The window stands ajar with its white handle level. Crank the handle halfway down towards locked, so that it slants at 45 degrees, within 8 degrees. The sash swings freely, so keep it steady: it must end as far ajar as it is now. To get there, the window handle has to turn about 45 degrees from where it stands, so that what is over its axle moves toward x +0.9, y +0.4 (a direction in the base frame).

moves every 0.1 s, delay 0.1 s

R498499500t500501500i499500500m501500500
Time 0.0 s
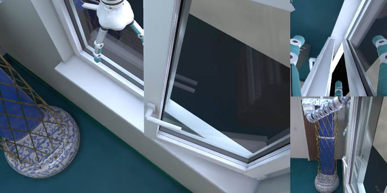C565 R478648361500600500568500573142t500418647i571541647m429541647e415585343

R496500499501500500500t500503501i496498502m504498502e499501493
R493501496503500500500t500512504i485491505m515491505e496503481
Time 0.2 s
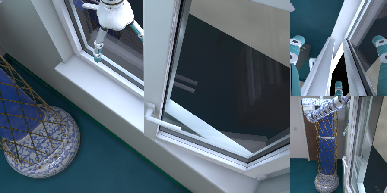C565 R478648361500600500568500573142t500419647i570540647m430540647e415585342

R489503493504500499500t500505501i494496502m506496502e494506472
R486505490506500499500t500511502i485491503m515491503e492509464
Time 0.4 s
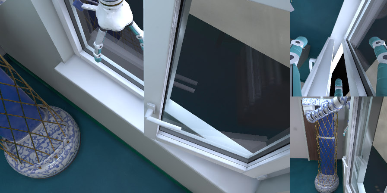C565 R477648360500600502568498573127t500427649i561535650m439535650e414586339

R482507489507499500500t500498499i502501499m498501499e491513461
R479509489508499501500t500513501i483490501m517490501e490517459
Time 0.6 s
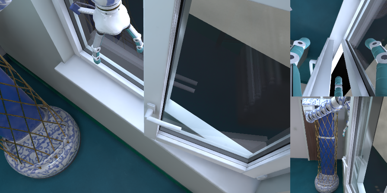C565 R474649358501600505568496573118t500430650i557533651m443533651e413588333

R478511488508499501500t500495497i509506496m491506496e489520459
R478511486509499501500t500505499i496498499m504498499e488521457
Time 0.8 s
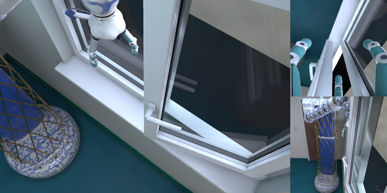C565 R471651357500600509568493573109t500434649i553530651m447530651e411591326

R478511482510499501500t500494497i511506496m489506496e486524453
R477513478512499501500
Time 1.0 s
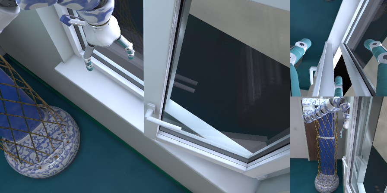C565 R468653354500599514567490573116t500432648i556533649m444533649e409594319

R476515475513499501500t500495499
R476515470514499501500t500501500i500500499m500500499
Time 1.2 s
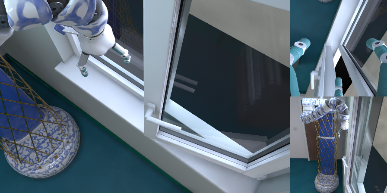C565 R464655350499598521567485573128t500428647i562536647m438536647e406600311

R476515463516499500500
R476518456519499500500t500505500i497499500m503499500
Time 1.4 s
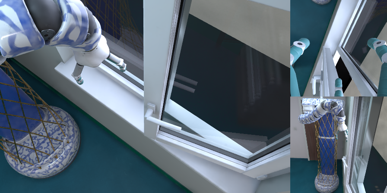C565 R461658345499596528567480572125t500429647i561535647m439535647e402606302

R482519450520500499500
R488519447521500497500t500512501i487492502m513492502
